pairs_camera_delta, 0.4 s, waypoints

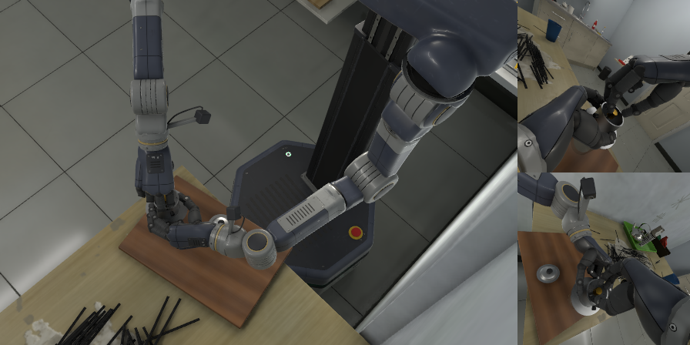R -201 46 1301, -9 44 89, 11 90 -43, 21, tips 15 29 124, 24 65 126, 6 65 125, -10 40 66, -22 40 59. L -201 70 1333, -50 -61 61, 86 -42 30, 50, tips 15 -14 124, 24 -79 126, 6 -79 125, -10 -43 56, -22 -42 51. Base. Camera 1363, 9 -45 -89

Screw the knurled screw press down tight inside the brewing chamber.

R: position x=+0 y=+1 z=-1 rotation rx=+2.7 ry=-15.5 rz=-31.3 thumb thumb_x=+0 thumb_y=+0 thumb_z=+0 index index_x=+0 index_y=+0 index_z=+0 middle middle_x=+0 middle_y=-1 middle_z=+0 ring ring_x=+0 ring_y=+0 ring_z=+0 little little_x=+0 little_y=-1 little_z=+1 | L: position x=+0 y=+0 z=+0 grip=-15 thumb thumb_x=+1 thumb_y=-21 thumb_z=-4 index index_x=-1 index_y=+11 index_z=-1 middle middle_x=+0 middle_y=+10 middle_z=-2 ring ring_x=+0 ring_y=+0 ring_z=+0 little little_x=+0 little_y=+0 little_z=+0 | base forward=+0 left=+0 turn_left=+0.0
